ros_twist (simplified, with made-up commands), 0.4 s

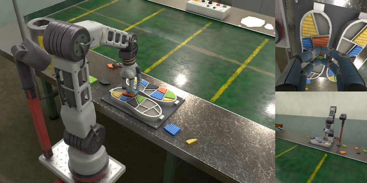R 648 13 64, 2 -14 -99, 98 18 0, 0, tips 19 -7 144, 18 5 143, -18 6 144, -18 -6 144. Camera -170 -614 879, 63 46 -62, 60 -80 2

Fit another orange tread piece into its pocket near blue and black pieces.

twist: {linear: {x: 0.000, y: -0.001, z: -0.050}, angular: {x: 0.00, y: 0.00, z: 0.00}}
gripper: {position: 0.007}
thumb: {thumb_x: 0.000, thumb_y: -0.015, thumb_z: 0.009}
index: {index_x: 0.000, index_y: 0.024, index_z: 0.014}
middle: {middle_x: 0.000, middle_y: 0.028, middle_z: 0.014}
ring: {ring_x: 0.000, ring_y: -0.028, ring_z: 0.014}
